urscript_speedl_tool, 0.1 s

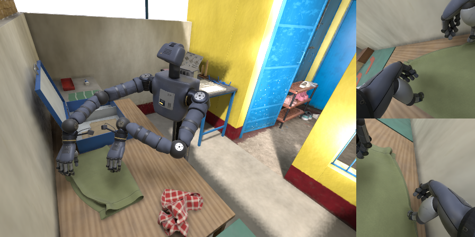R -485 721 627, 0 100 0, 10 0 -99, 43, tips 15 18 124, 21 76 125, 4 76 125, -13 77 122, -28 79 110. L -284 708 653, -1 100 0, 19 0 98, 44, tips 15 -17 124, 21 -76 126, 4 -77 126, -12 -77 122, -28 -79 109. Base. Camera 806, 4 52 85, 100 -7 0

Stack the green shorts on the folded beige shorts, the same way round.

speedl(in_tool([0.025, 0.022, 0.016, 0.00, 0.00, -0.33]), a=5) # right
rq_move(128) # right
set_thumb([-0.001, -0.022, 0.000]) # right
set_index([0.000, 0.009, 0.000]) # right
set_middle([0.000, 0.009, 0.000]) # right
set_ring([0.000, 0.009, 0.000]) # right
set_little([-0.004, 0.010, 0.000]) # right
speedl(in_tool([0.008, 0.070, 0.030, 0.01, 0.02, -0.50]), a=5) # left
rq_move(126) # left
set_thumb([0.000, 0.010, 0.000]) # left
set_index([0.000, -0.009, 0.000]) # left
set_middle([0.000, -0.010, 0.000]) # left
set_ring([0.000, -0.009, 0.000]) # left
set_little([0.000, -0.010, 0.000]) # left
set_base([0.000, 0.000, 0.00])
